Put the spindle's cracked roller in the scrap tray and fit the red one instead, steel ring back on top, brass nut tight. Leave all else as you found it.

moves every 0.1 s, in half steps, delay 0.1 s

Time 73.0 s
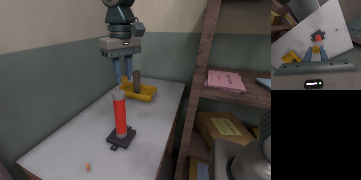C526 R492542351500600500422500437027e566459312

R479504499
R474514498
R477520498
R486520498501500501500
R494516500
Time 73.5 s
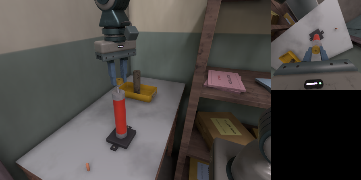C526 R487545351501600500422500438027e561460314

R500512500
R501510501
R500508500
hold
hold
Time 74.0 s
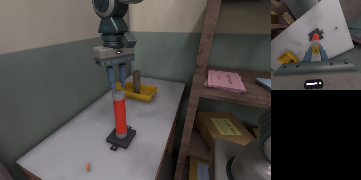C526 R487548351500600500422500438027e561460315

hold
R501508501
R501516501500508500500
R500516500500550500500
R500506500500596500500
R500502500500622500500
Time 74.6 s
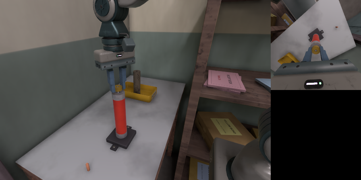C526 R487550351500600500410500456027e560460315

R500502500500628500500
R500502500499628501500
R500502500500628503500
R500502500501630501500
R500502500501630501500
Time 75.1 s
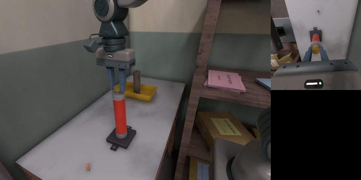C526 R487550351501600500420500560027e559460313

R500502500500630503500
R500502500500628503500
R500502500501628501500
R499502501501628501500
R499502501501630501500
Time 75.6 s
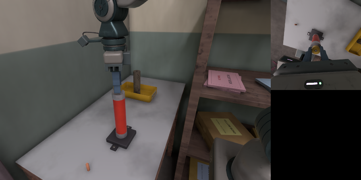C526 R487550351501600500520500598027e558460312

R499502501501630501500
R499502501501628501500
R499502501501628501500
R499502501501628501500
R499502501501630501500
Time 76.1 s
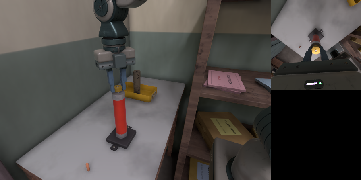C526 R487550351501600499597500525027e558460311

R499502501503630500500
R499502501503628500500
R499502501503628500500
R499502501501628501500
R499502501501628501500
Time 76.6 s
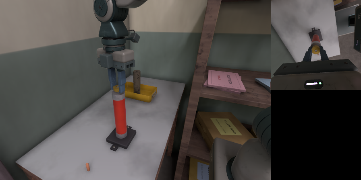C526 R487550351500600499564499424027e557461310

R499504501503620500511
R499504501503580500500
hold
R500498500501506501500
R500498500501492501500
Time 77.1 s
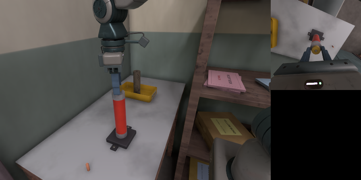C526 R487551351501600500501500400038e556461309

R500498500500450500500
R500500500499404499500
R500500500499378499500
R500500500500372500500
R500498500500372500500
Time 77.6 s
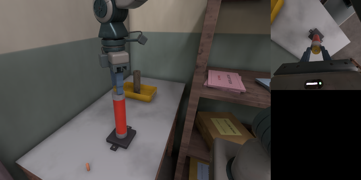C526 R487551351500600500562500421038e557460310

R501498501501372499500
R500500500501372499500
R500500500500372497500
R500500500499372499500
R500500500499370499500
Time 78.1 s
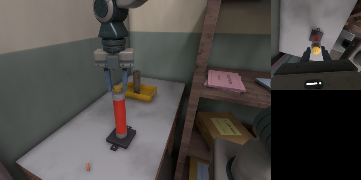C526 R487551351500600501598499521038e558460311

R501500499500370500500
R501498499501372499500
R500500500501372499500
R500500500500372497500
R500500500499372499500
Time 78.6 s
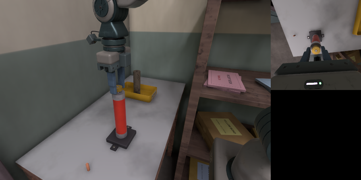C526 R487551351500600501534499594038e559460312

R501498501499372499500
R500500500500372500500
R500500500500372500500
R500500500500372500500e500498497
R500498500501372499500
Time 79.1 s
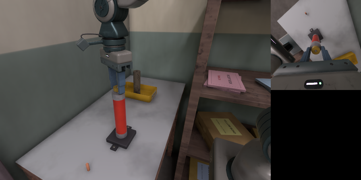C526 R487551351500600500423500563038e559460314

R500500500501370499500
R501500501500372500500
R501500501500372500500
R501498499500380500481
R499498499501420499500
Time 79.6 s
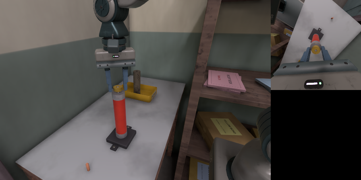C526 R487550351500600500409500458033e560460314

R500500500
R500500500500494500500
R500500500500508500500
R500500500500550500500
R500500500500596500500
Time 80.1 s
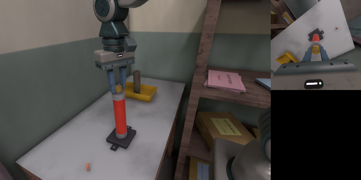C526 R487550351500600500419500441029e560460314

R500500500500622500500
R500500500499628501500
R500500500500628503500
R500500500501628501500
R500500500501628501500
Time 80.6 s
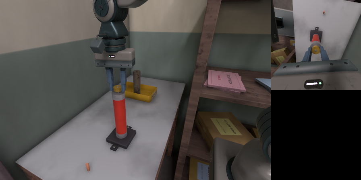C526 R487550351501600500409500541029e559460313

R500500500500630503500
R500500500500630503500
R500500500500628503500
R500500500501628501500
R500500500501628501500
